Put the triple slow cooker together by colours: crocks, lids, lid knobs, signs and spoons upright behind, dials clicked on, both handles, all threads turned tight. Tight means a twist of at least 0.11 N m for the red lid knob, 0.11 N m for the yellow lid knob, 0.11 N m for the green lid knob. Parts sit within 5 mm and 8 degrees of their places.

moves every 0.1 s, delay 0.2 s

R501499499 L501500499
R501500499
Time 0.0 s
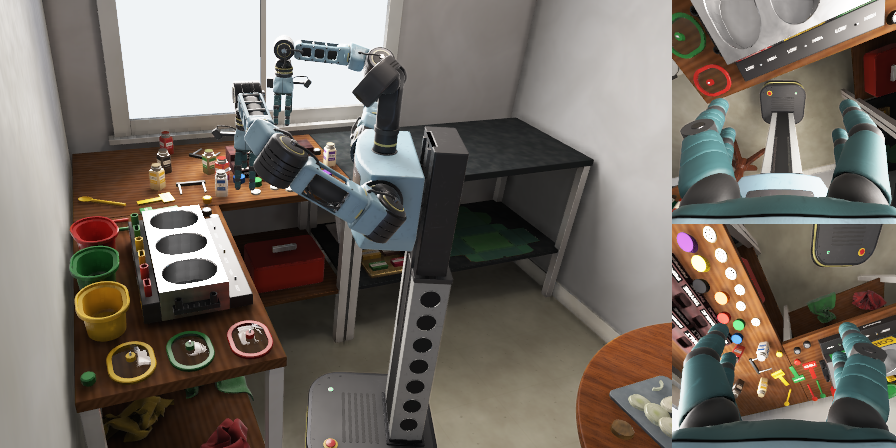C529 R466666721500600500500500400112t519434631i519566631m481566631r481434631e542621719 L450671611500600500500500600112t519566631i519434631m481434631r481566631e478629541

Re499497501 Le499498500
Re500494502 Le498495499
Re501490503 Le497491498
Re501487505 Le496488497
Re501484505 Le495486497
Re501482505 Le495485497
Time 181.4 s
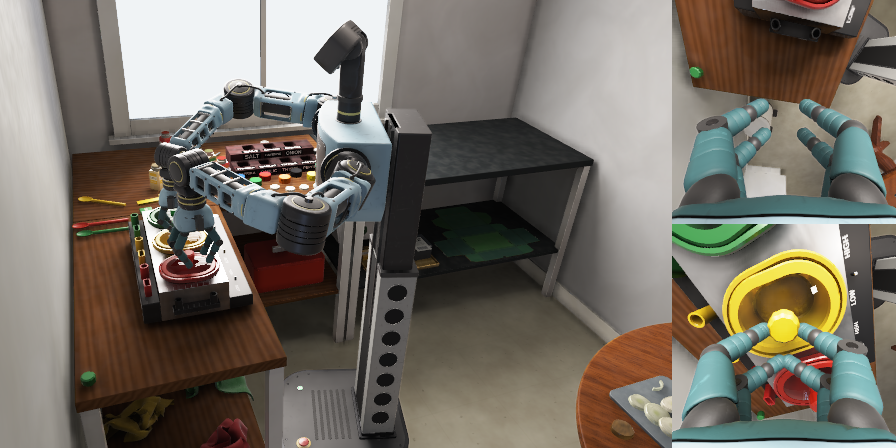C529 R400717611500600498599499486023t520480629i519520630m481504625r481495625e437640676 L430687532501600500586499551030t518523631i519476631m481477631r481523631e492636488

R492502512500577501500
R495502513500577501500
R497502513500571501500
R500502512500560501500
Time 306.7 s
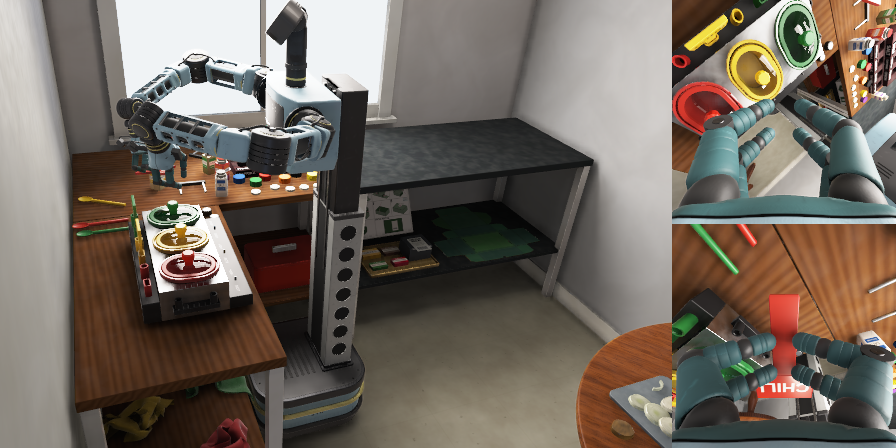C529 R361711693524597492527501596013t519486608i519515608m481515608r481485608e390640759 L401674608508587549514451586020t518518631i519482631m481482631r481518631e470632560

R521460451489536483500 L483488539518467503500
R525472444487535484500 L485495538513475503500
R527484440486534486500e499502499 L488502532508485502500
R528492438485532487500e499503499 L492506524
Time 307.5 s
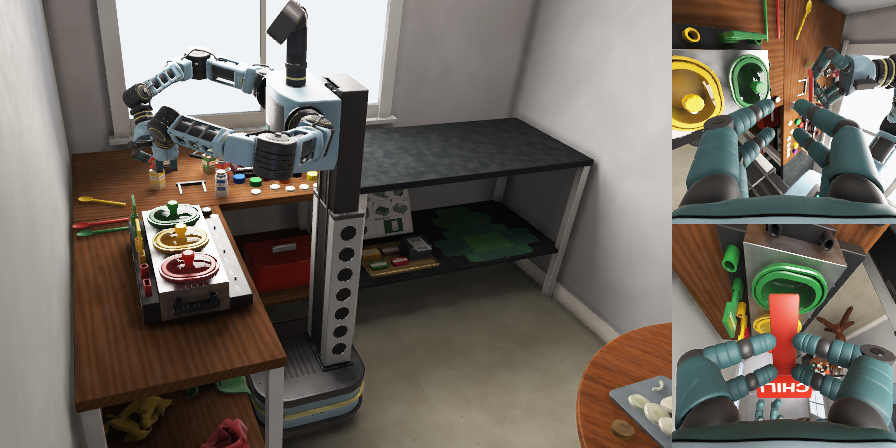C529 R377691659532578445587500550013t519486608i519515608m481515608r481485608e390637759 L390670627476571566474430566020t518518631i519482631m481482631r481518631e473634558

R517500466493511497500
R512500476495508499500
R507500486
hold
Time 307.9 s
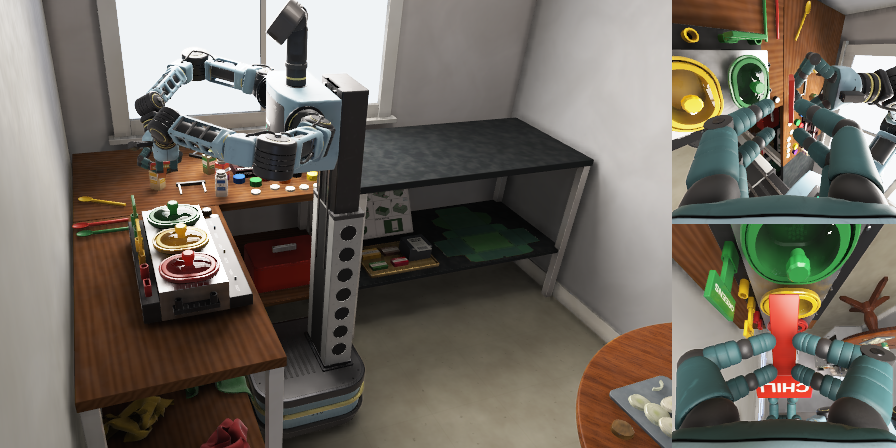C529 R383691647527572436593499537013t519486608i519515608m481515608r481485608e389637756 L390670627476571566475430566020t518518631i519482631m481482631r481518631e473634558

hold
hold
hold
L499504506500501501500
L497510511
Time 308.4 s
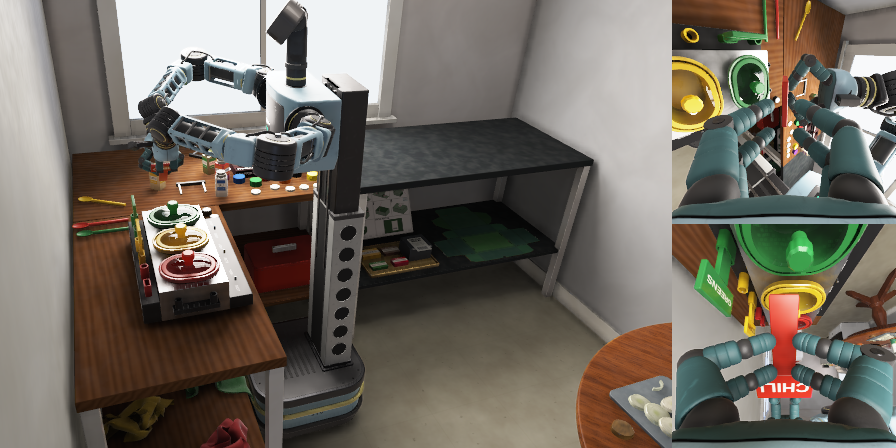C529 R384691645525571434594500535013t519486608i519515608m481515608r481485608e388637754 L390670627476571566475430566020t518518631i519482631m481482631r481518631e473634558

L496516517
L495518520500501500500
L496517518
L497514515
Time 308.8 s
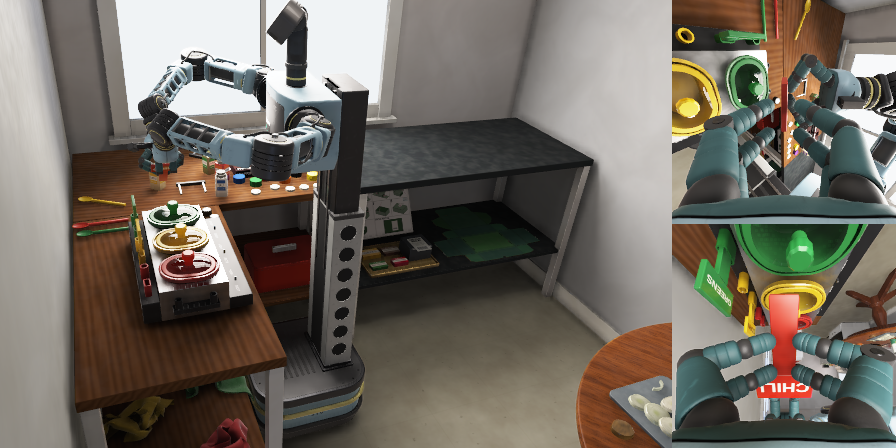C529 R384691645525571434594500535013t519486608i519515608m481515608r481485608e388637754 L389674630476571566476429567020t518518631i519482631m481482631r481518631e470635559

L499510510
hold
hold
hold
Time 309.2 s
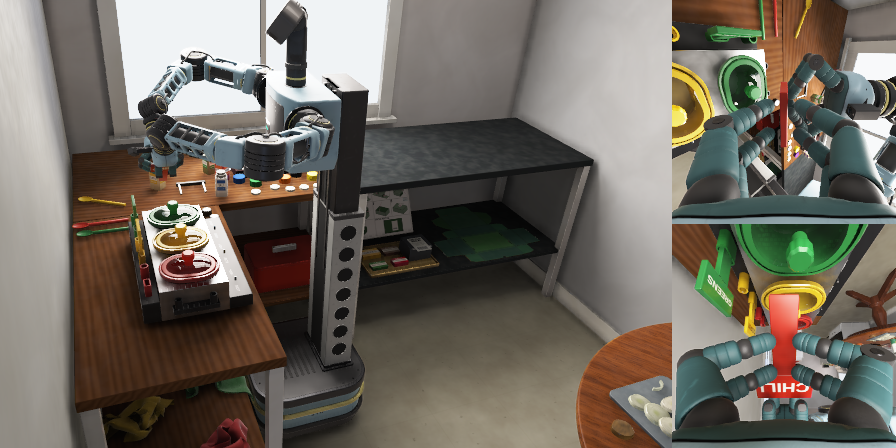C529 R384691645525571434594500535013t519486608i519515608m481515608r481485608e388637754 L388678634477571567476429567020t518518631i519482631m481482631r481518631e467636560

hold
Lt500495500i500504500m500506500r500495500
hold
Lt500495500i500504500
Lt500495500i500504500m500506500r500495500
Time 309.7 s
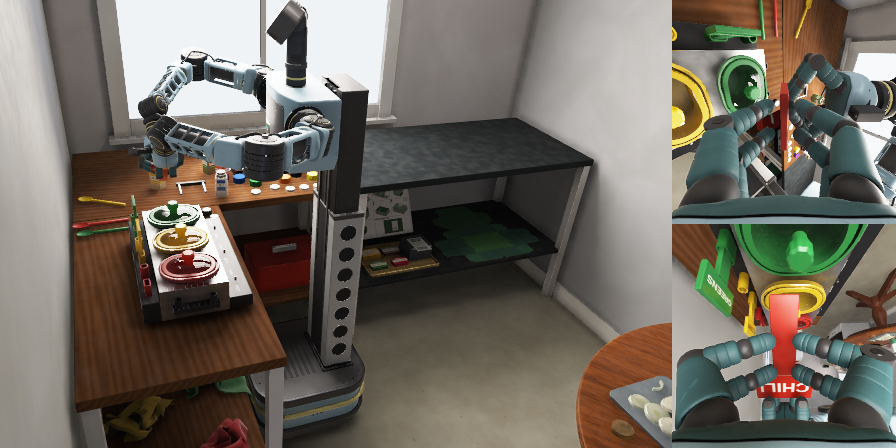C529 R384691645525571434594500535013t519486608i519515608m481515608r481485608e388637754 L388679635476571567476429567018t518517631i519483631m481482631r481518631e467636560

Lt500495500i500504500m500506500r500495500
Lt500495500i500504500m500506500
Lt500499500i500504500m500501499r500495500
Lt500498499i500501499m500503498r500498499
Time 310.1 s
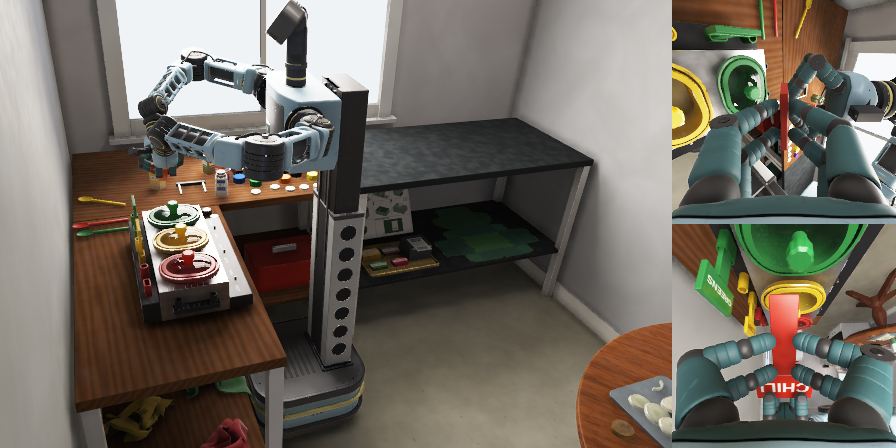C529 R384691645525571434594500535013t519486608i519515608m481515608r481485608e388637754 L388679635476571567476429567007t518511631i519488631m481489632r481512631e467636560

Lt500489495i500515493m500517491r500484492
Lt500480489i500528484m500531482r500472483
Lt500475484i500535475m500538473r500464474
Rt500503498i500497499m500497499r500503499 Lt500476485i500534476m500536474r500465475
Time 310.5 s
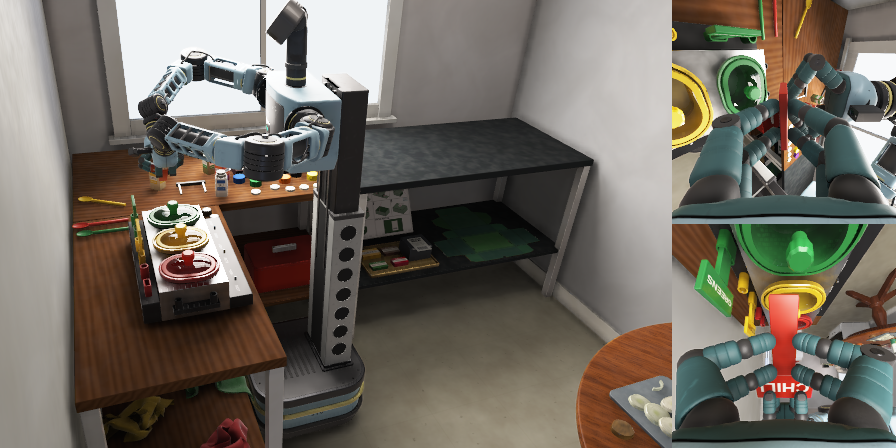C529 R384691645525571434594500535013t519485608i519515608m481515608r481485608e388637754 L388679635476571567476429567003t518509631i519490630m481491631r481510631e467636560

Lt500477486
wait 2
Rt500502499i500498499m500499499r500501499
Rt500500499i500500499m500500499r500500499
Rt500498500i500502500m500502500r500498500
Rt500495500i500505500m500505500r500495500
Rt500490501i500509501m500509501r500490501
Ri500508501m500508501
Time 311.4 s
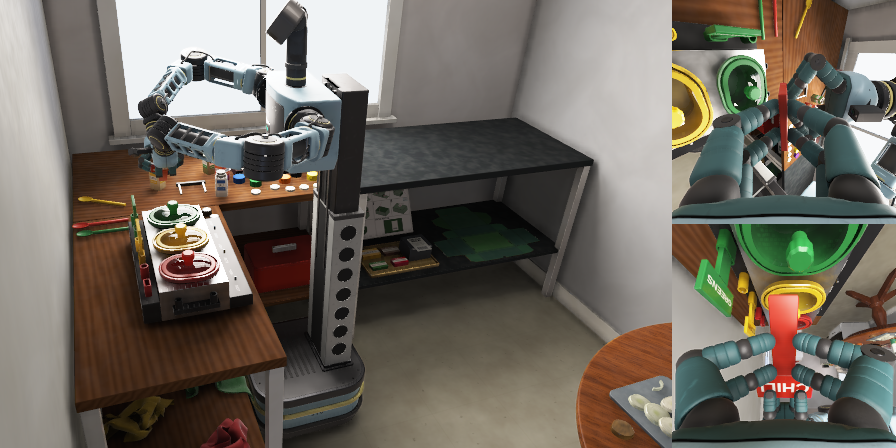C529 R384691645525571434594500535016t519484608i519516608m481516608r481484608e388637754 L388679635476571567476429567001t519508630i519490630m481492631r481509630e467636560

Ri500506501m500506501
hold
hold
hold
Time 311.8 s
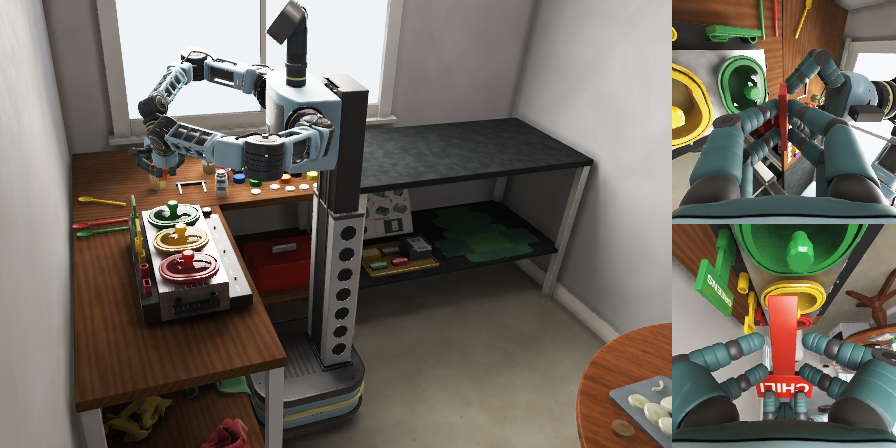C529 R384691645525571434594500535033t519475609i519524609m481524609r481475609e388637754 L388679635476571566476429567001t519508630i519490630m481492631r481509630e467636560

R500497503
R499492507
R497485514
R495479519
R495478521
R496481519
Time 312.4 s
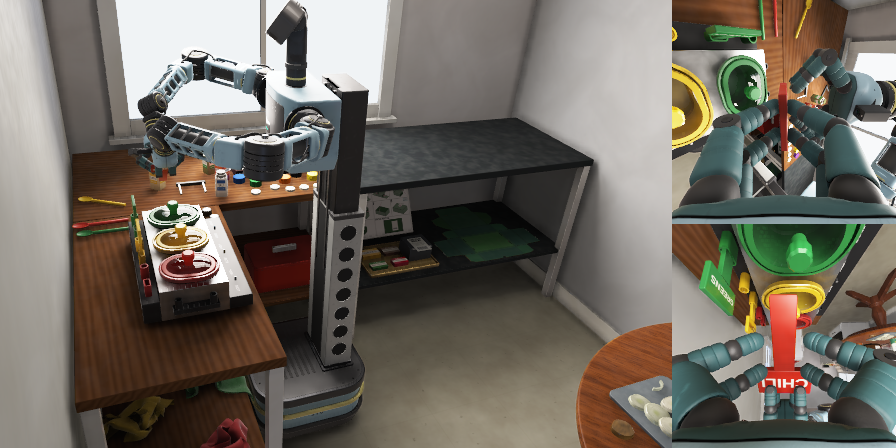C529 R383689647524571434594500534033t519475609i519525609m481524609r481475609e390636758 L387679635476571567476429567001t519508630i519490630m481492631r481509630e467636560

R497487513
R499492507
hold
hold
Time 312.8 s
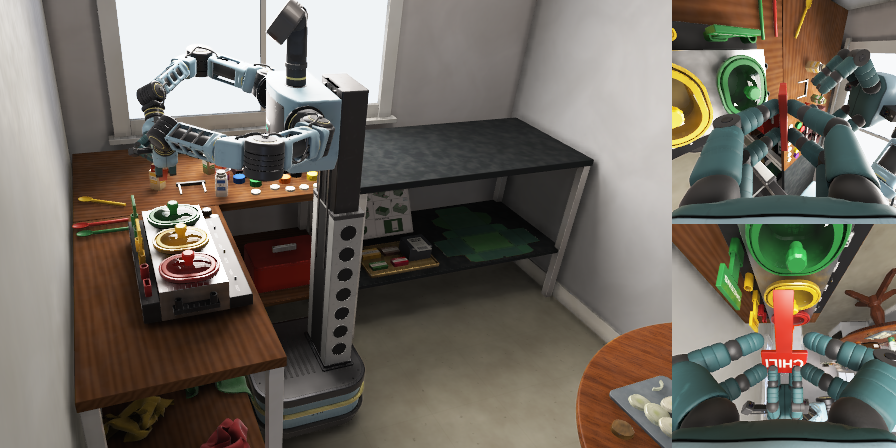C529 R381683652524571434594500534033t519475609i519525609m481524609r481475609e392636761 L388679635476571566476429567001t519508630i519490630m481492631r481509630e467636560

L501499500
hold
R501499502 L501499499499500500500
R500500507501500500500 L501500494498502500500
R498500514503500501500 L501501486497506499500e497498502
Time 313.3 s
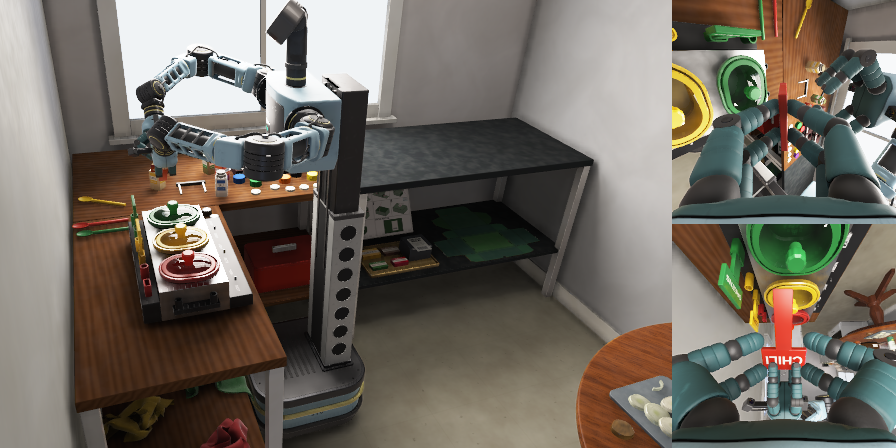C529 R381682653525571434594500535033t519475609i519525609m481524609r481475609e392635762 L387679635476571566476429567001t519508630i519490630m481492631r481509630e467636560

R497501525507500502500 L500502474494512499500
R495501536510500503500 L499503463491518499500
R493501547515500505500e513489517 L499504454487526499500
R492502556520500506500 L499504448484533499500
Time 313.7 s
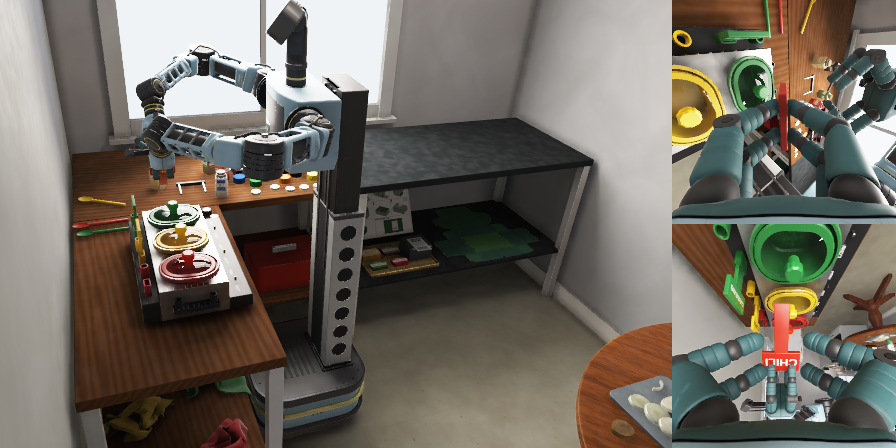C529 R379683660523575438594500534033t519475609i519525609m481524609r481475609e394635765 L388679628484575564482434573001t519508630i519490630m481492631r481509630e466636560

R491502562525500508500 L499504446481538500500
R491503565528500508500 L499504446480540502500
R490503566530499509500 L500504448479541505500
R490503565530500509500 L501504450480542507500
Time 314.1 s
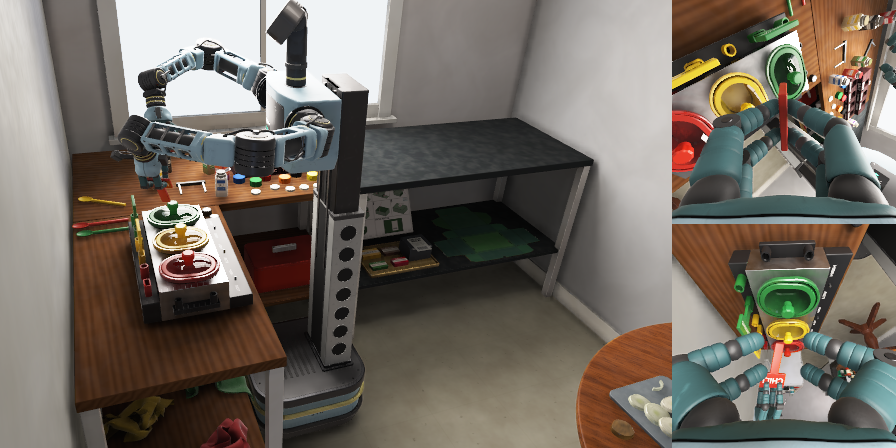C529 R376684676517587453594500534033t519475609i519525609m481524609r481475609e397632771 L388681613504584554508446584001t519508630i519490630m481492631r481509630e461635563

R491502562528500509500 L501504450480542509500e490490510
R492502558525500507500 L501504449481542511500
R493502551520500506500e509496508 L501505447483541513500
R494502544516500504500 L502505445485541515500
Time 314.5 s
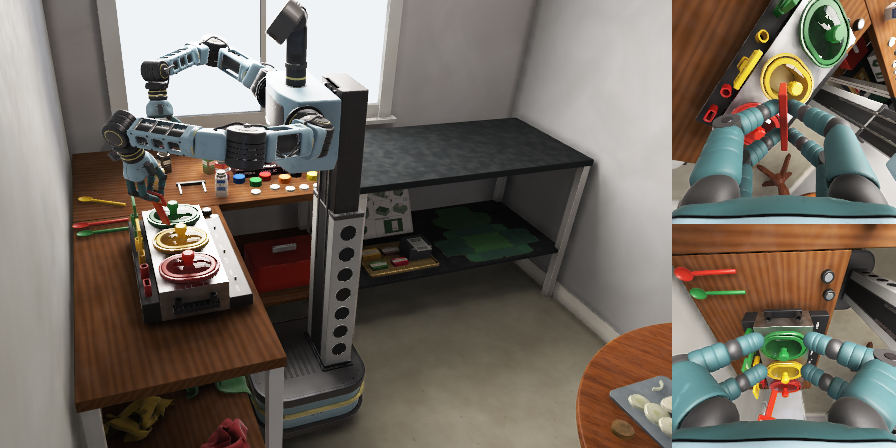C529 R371685699506599484594500534033t519475609i519525609m481524609r481475609e402630776 L389683594517595525555469578001t519508630i519490630m481492631r481509630e456632567

R496501533511500503500 L502506443487538515500
R497500524507500502500 L502506443490535515500
R499500514 L502510449492527512500
L502513459495519509500
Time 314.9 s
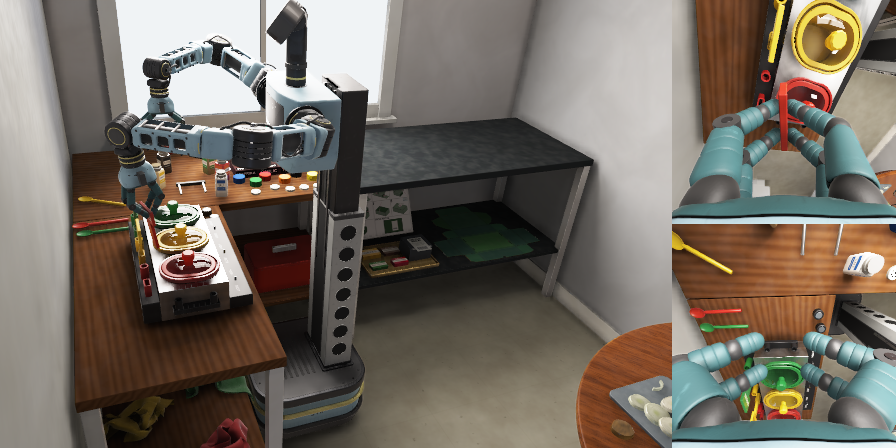C529 R368686711501600498594499534033t519475609i519525609m481524609r481475609e405630779 L390685576508600505586491550001t519508630i519490630m481492631r481509630e462632563

L501516473497511505500t500478487i500534475m500535475r500465474
L501515485
L501511494
hold
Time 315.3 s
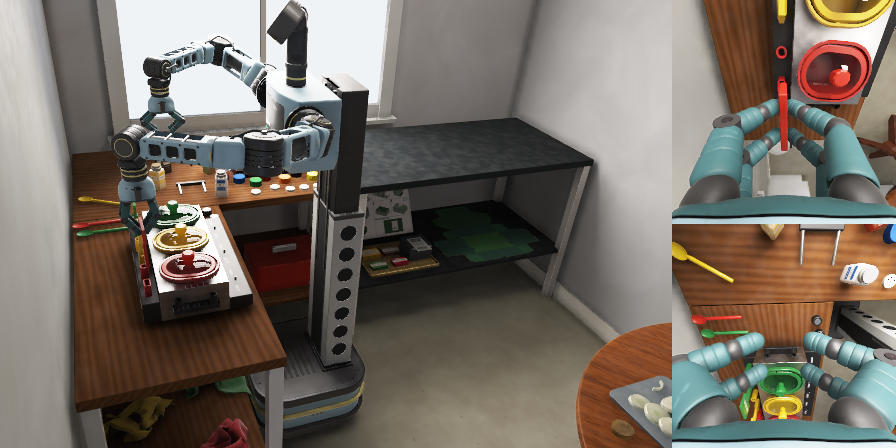C529 R368686713501600499594499534033t519475609i519525609m481524609r481475609e406630780 L390689565501600500593499536001t519508630i519491630m481492631r481509630e466634560

hold
hold
L501499500
hold
L501502500
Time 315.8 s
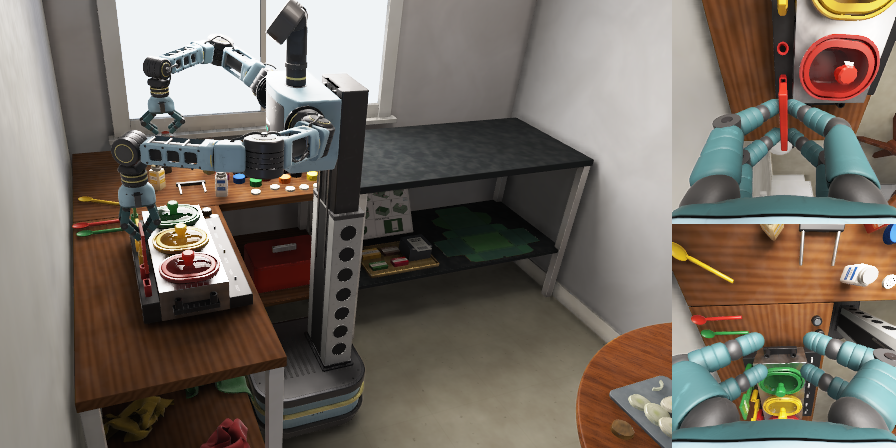C529 R368686713501600499594499534033t519475609i519525609m481524609r481475609e406630780 L390692564501600500594499535001t519508630i519491630m481492631r481509630e467635560

L501508500499500501500
L501514500
L501517500499501502500
L501517500
L501516500
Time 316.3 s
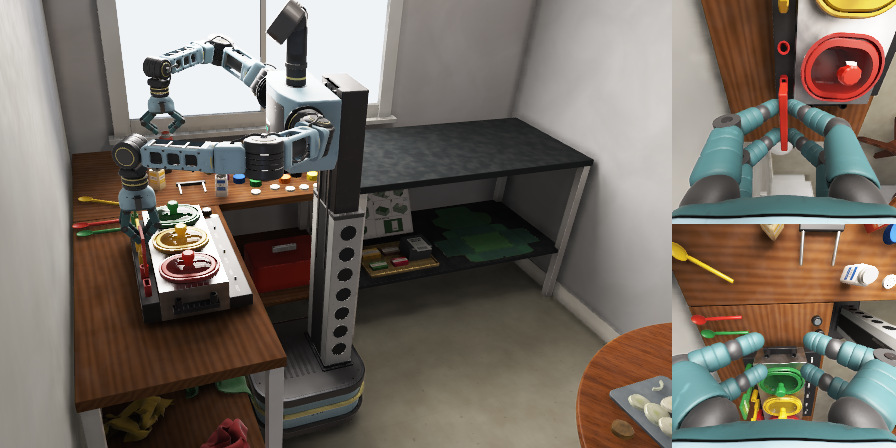C529 R368686713501600499594499534033t519475609i519525609m481524609r481475609e406630780 L390694564500600499594500535001t519508630i519491630m481492631r481509630e467636560

L501514500
L501512500e498501501
L501509500
hold
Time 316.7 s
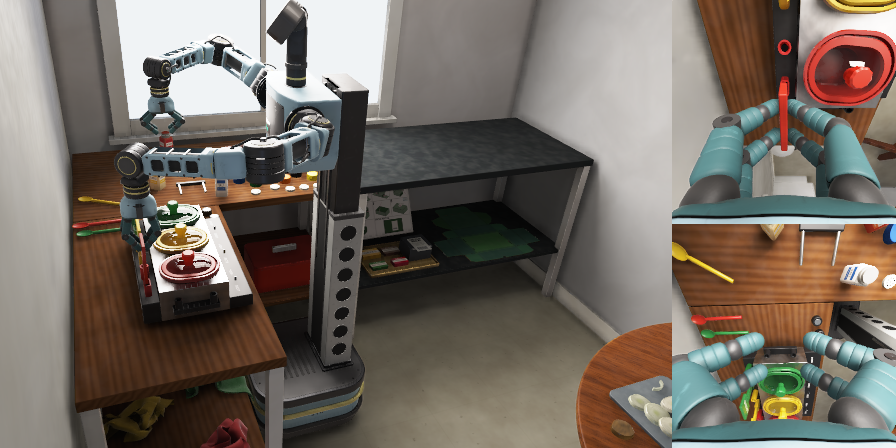C529 R368686713501600499594499534033t519475609i519525609m481524609r481475609e406630780 L390700564499600499594501534001t519508630i519491630m481492631r481509630e467638560

hold
hold
hold
L501505500
L501511500
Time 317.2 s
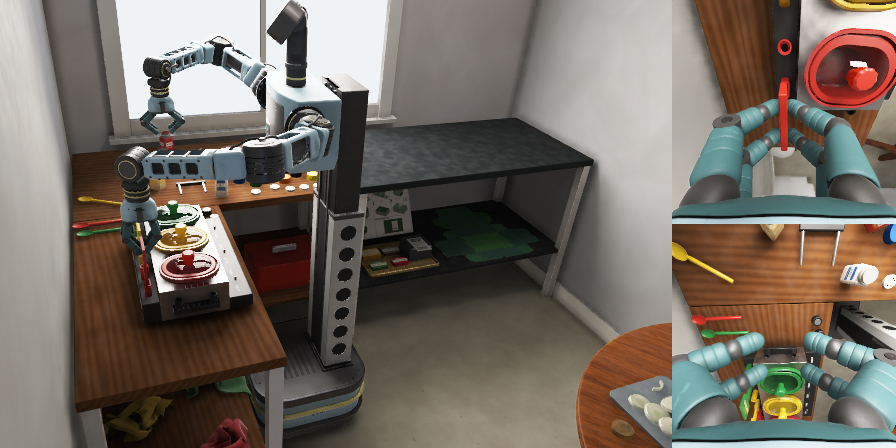C529 R368686713501600499594499534033t519475609i519525609m481524609r481475609e406630780 L390702564499600499594501534001t519508630i519491630m481492631r481509630e467638560

L501516500
L501517500
L502515500
L501511500
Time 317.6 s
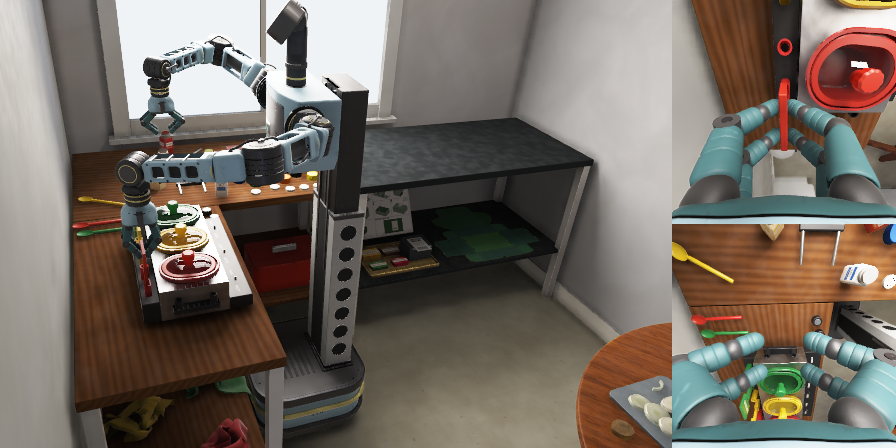C529 R368686713501600499594499534033t519475609i519525609m481524609r481475609e406630780 L390705564499600499594501534001t519508630i519491630m481492631r481509630e466639560

hold
hold
hold
Lt500483491i500527483m500528483r500472482
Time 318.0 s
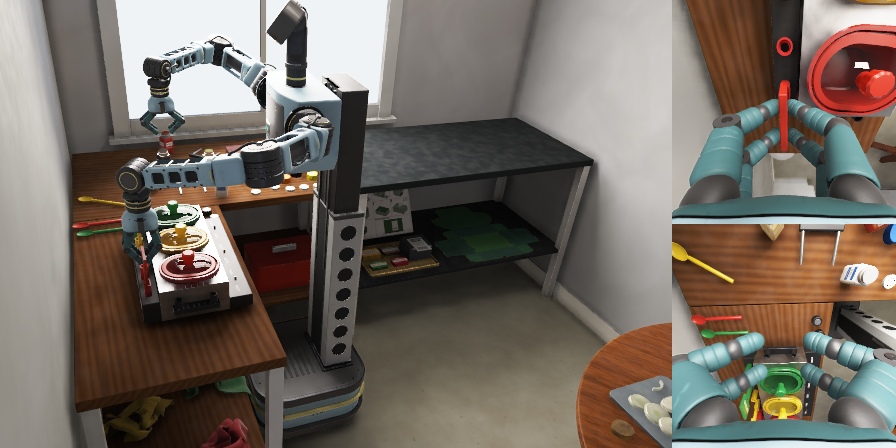C529 R368686713501600499594499534033t519475609i519525609m481524609r481475609e406630780 L390709564499600499594501534001t519508630i519491630m481492631r481509630e466640560

Lt500494498i500510496m500510496r500490496
Lt500501500i500499500m500499500r500501500
Lt500503500i500497500m500497500r500503500
Lt500505500i500495500m500495500r500505500
Lt500508500i500492500m500492500r500507500
Lt500507500
Li500497500
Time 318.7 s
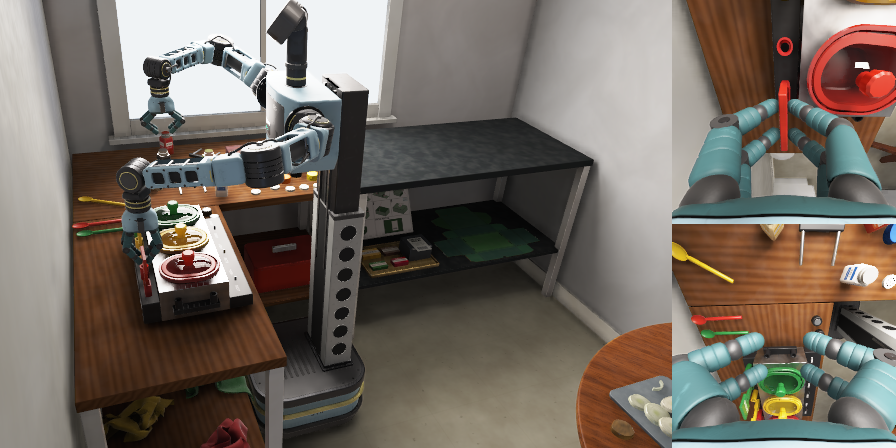C529 R368686713501600499594499534033t519475609i519525609m481524609r481475609e406630780 L390709564499600499594501534009t519512630i519486630m481488631r481513631e466640560

hold
hold
hold
Lt500500501
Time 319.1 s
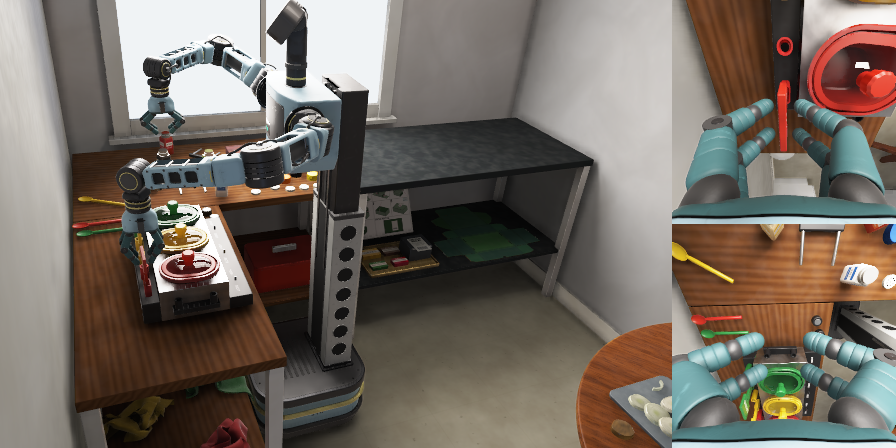C529 R368686713501600499594499534033t519475609i519525609m481524609r481475609e406630780 L390709564499600499594501534020t519518630i519482631m481482631r481518631e466640560

hold
hold
Li500500501
hold
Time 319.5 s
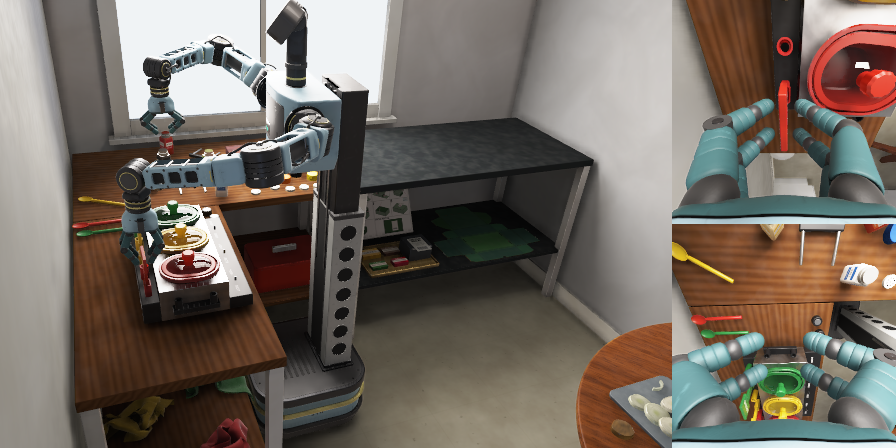C529 R368686713501600499594499534033t519475609i519525609m481524609r481475609e406630780 L390709564499600499594501534020t519518631i519482631m481482631r481518631e466640560

hold
hold
hold
hold
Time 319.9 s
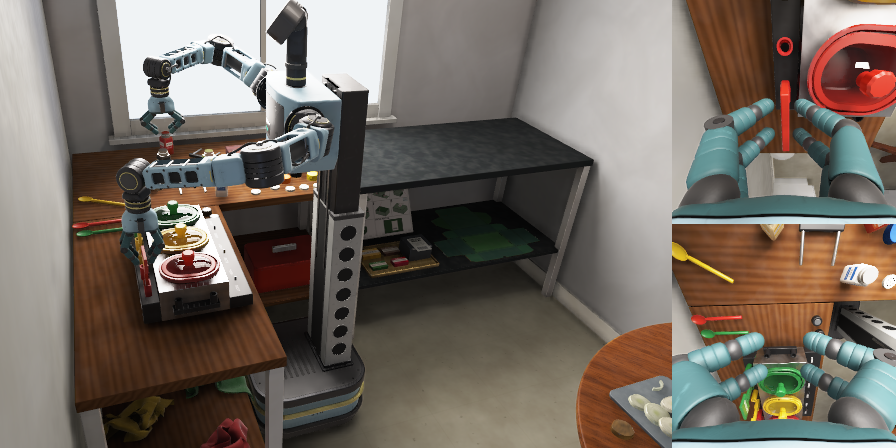C529 R368686713501600499594499534033t519475609i519525609m481524609r481475609e406630780 L390709564499600499594501534020t519518631i519482631m481482631r481518631e466640560

hold
hold
R494501501501497500500t500505500i500496500m500496500r500505500 L502492501
R485502502501494500500t500503499i500495498m500495498r500505498 L502483501
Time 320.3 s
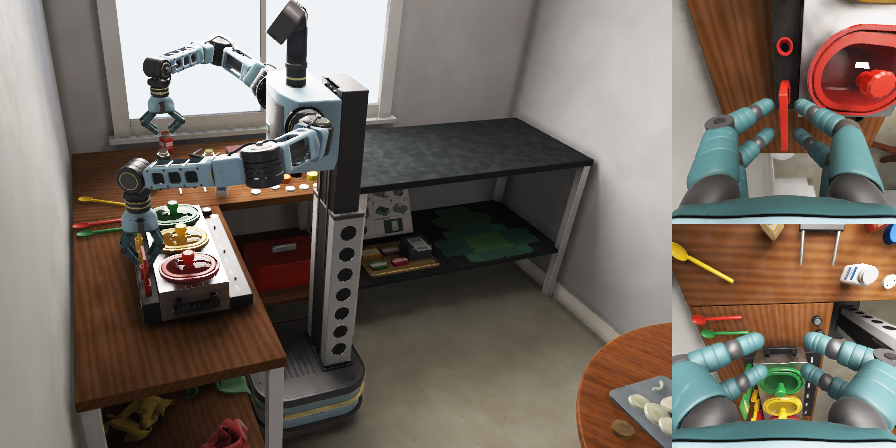C529 R368686713501600499594499534033t519475609i519525609m481524609r481475609e406630780 L390709564499600499594501534020t519518631i519482631m481482631r481518631e466640560

R471505503500487500500t500504500i500496500m500496500r500504500 L503470502
R459507503500481501500t500504498i500494497m500494497r500506497 L507462504
R447509504500472501500t500500501i500500501m500500501r500500501 L521460512
R438510505500463501500t500504498i500494497m500494497r500506497 L537463521501500499500
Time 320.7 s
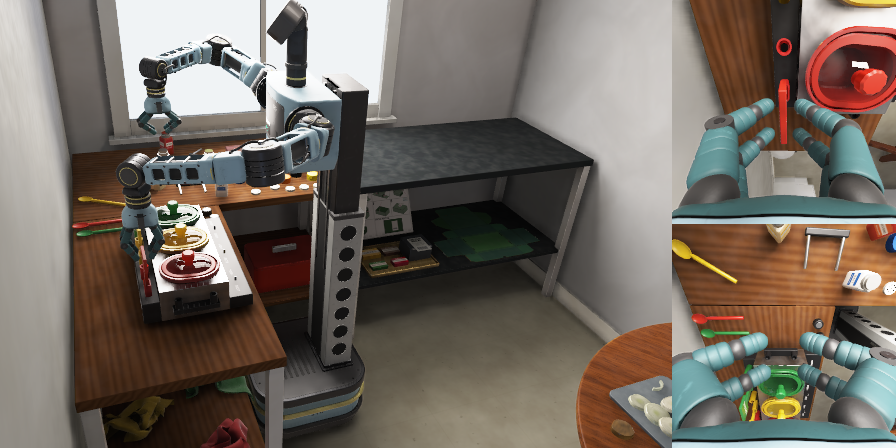C529 R362687713501600500591499542025t519479609i519521608m481520609r481479608e403630777 L390703564499600498594502534020t519518631i519482631m481482631r481518631e468638559

R433511505500457501500t500499501i500501501m500501501r500498501e473500463 L549470528
R432511505500454502500 L555476531
R433511505499455502500i500503502m500503502r500497502 L552481530
R435510505499458502500 L546485527501500498500
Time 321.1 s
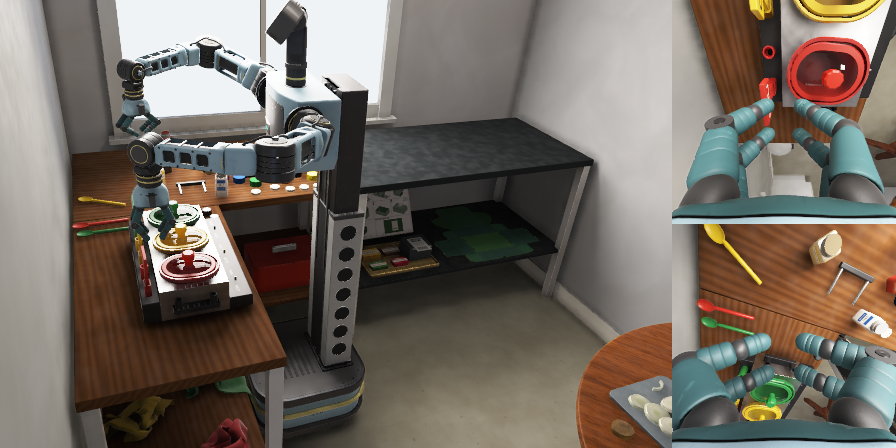C529 R342691714502600500567498574020t519481608i519517607m481517608r481482607e395630765 L401692571499600499594502534020t519518631i519482631m481481631r481518631e479636556

R442509505500465502500 L536489521
R450509504500473503500 L525492515
R462506503500482503500 L516496509
R474505502500488502500
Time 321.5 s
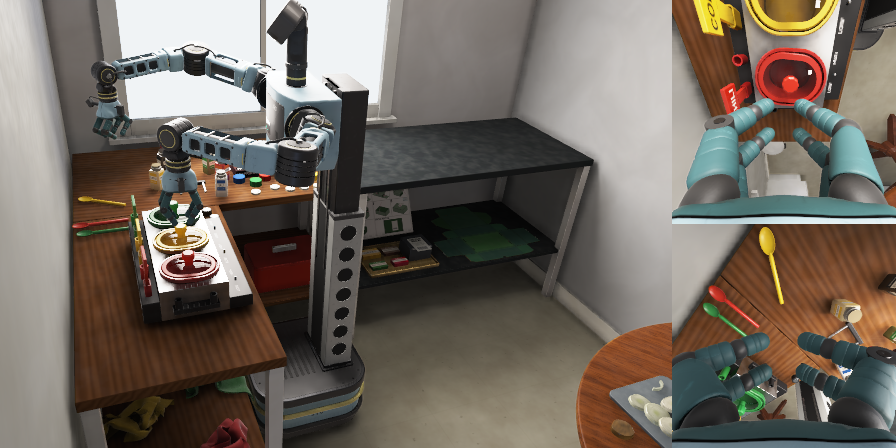C529 R321694714502600500529499596024t519480609i519520609m481520609r481480609e387634749 L414687580499600499594501534020t519518631i519482631m481481631r481518631e487636554

R486502501
R494501501
hold
L501499501
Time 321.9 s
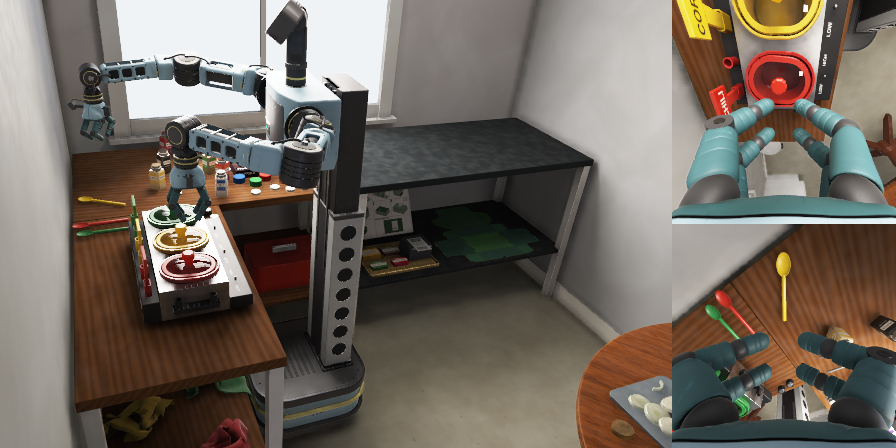C529 R313696715501600500516500599024t519480609i519520609m481520609r481480609e385638740 L417686581500600499594500534020t519518631i519482631m481481631r481518631e488636554

hold
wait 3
R503499500
hold
hold
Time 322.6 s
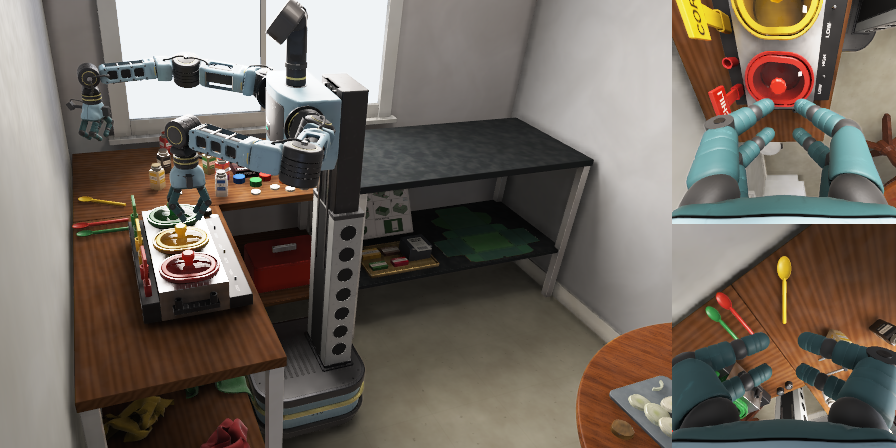C529 R312696715500600500516500599024t519480609i519520609m481520609r481480609e385638739 L417686581500600500594500534020t519518631i519482631m481481631r481518631e488636554

hold
hold
R502501501
R502503501e500504497 Le499499501
R502506501e500507497 L501499501e499501501
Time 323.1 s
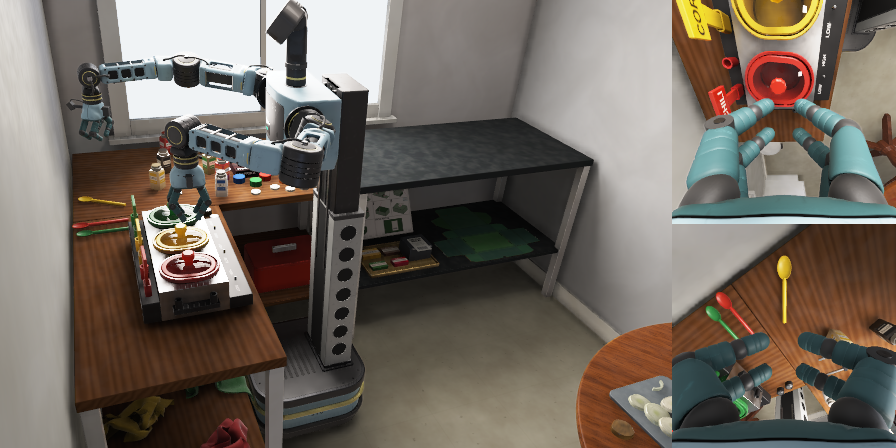C529 R312696714500600500516500599024t519480609i519520609m481520609r481480609e385638739 L417686581500600500594500534020t519518631i519482631m481481631r481518631e488636554

R502509500e500511497 Le499504501
R502512500e500514497 L501498500e498508501
R502515500e500517497 Le498511501
R502518501e500520497 Le497513502
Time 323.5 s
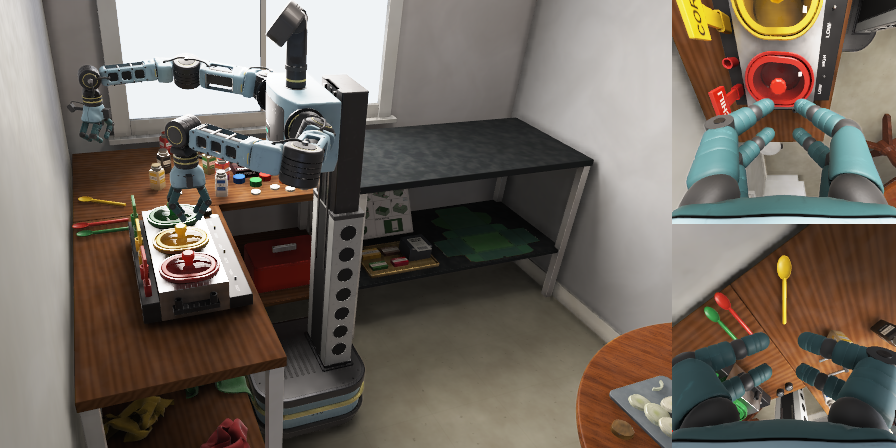C529 R312698714500600500516500599024t519480609i519520609m481520609r481480609e385639739 L417686581500600500594500534020t519518631i519482631m481481631r481518631e488637554

R502520501e500523497 Le497515502
R502522501e500525497 L501499501e496516502
R502524500e499527497 Le496517502
R502526500e499527497 Le496517502
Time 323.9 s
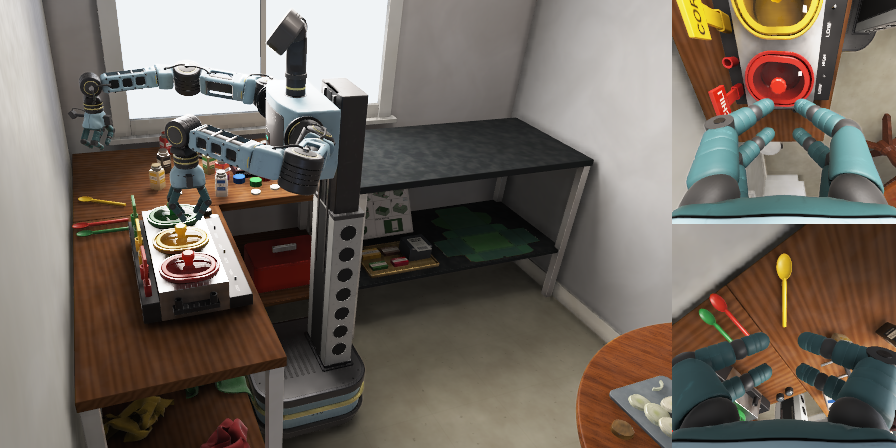C529 R312704715500600500516500599024t519480609i519520609m481520609r481480609e385645739 L417686581500600500594500534020t519518631i519482631m481481631r481518631e488640555

R502528500e499528497 Le496517502
R502529501e499528498 Le495517503
R502528501e499528498 Le495517503
R502526501e500527497 Le495517503
